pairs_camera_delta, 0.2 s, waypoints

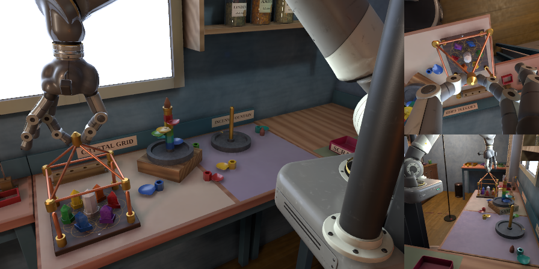R -288 2 677, -8 91 40, -97 2 -25, 16, tips 0 -21 175, 30 95 176, 0 19 177, -30 94 176. Camera 519, -1 -91 -42

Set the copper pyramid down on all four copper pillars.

position x=+0 y=+3 z=+3 rotation rx=-0.7 ry=-0.5 rz=-0.2 grip=-15 thumb thumb_x=+0 thumb_y=+12 thumb_z=-5 index index_x=+0 index_y=+0 index_z=+0 middle middle_x=+0 middle_y=-18 middle_z=-8 ring ring_x=+0 ring_y=+0 ring_z=+0
